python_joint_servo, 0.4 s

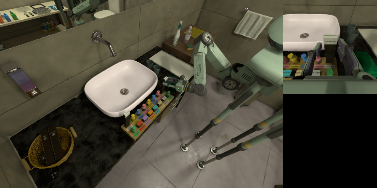R joints -9 121 -96 138 -122 111 132, 515 364 175, 90 19 -38, 21 -98 1, 49. Torso joints 618. Base. Camera 122 962 864, 46 -42 -78, -60 -80 7
arm.servo_j([-0.165, 2.110, -1.679, 2.402, -2.128, 1.935, 2.298])
arm.gripper.move(0.049)
torso.move(0.618)
base.move(0.000, 0.000, 0.000)

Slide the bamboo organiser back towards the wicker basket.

arm.servo_j([0.001, 2.037, -1.324, 2.335, -1.874, 1.892, 1.999])
torso.move(0.617)
